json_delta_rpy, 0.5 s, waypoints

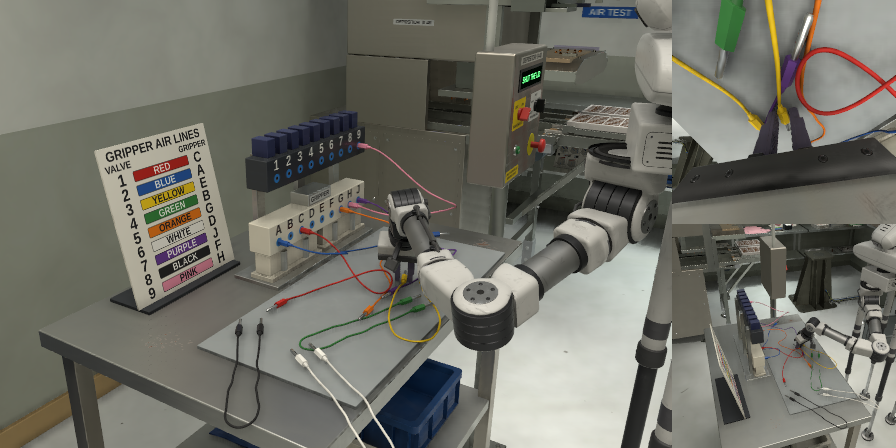R 653 -102 27, 9 -43 -90, 98 17 2, 17. Base. Camera 346 1189 652, 32 -88 -35, -94 -34 0

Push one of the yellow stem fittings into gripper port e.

{"arm": {"position": {"x": 0.0, "y": 0.0, "z": -0.7}, "rotation": {"roll": 0.1, "pitch": 0.0, "yaw": 0.0}, "grip": 0.00}}
